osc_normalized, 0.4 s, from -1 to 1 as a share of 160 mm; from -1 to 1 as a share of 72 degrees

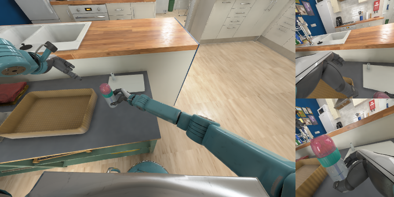R 522 225 63, -13 88 -45, 99 14 -2, 60, tips 16 8 124, 21 83 126, 4 83 125. L 527 348 264, 33 -34 -88, -73 -68 -2, 85, tips 15 4 124, 21 -97 125, 4 -97 125. Base. Camera 170 2 562, 58 1 -81, 2 -100 0

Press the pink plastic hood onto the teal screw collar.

[0.083, -0.405, 0.204, -0.001, 0.000, -0.007, -0.91, -0.006, -0.053, 0.009, 0.000, 0.067, 0.006, 0.000, 0.079, 0.002, 0.000, 0.000, 0.000, 0.000, 0.000, 0.000, -0.79, 0.000, 0.000, 0.000, 0.000, 0.000, 0.000, 0.000, 0.000, 0.000, 0.000, 0.000, 0.000]
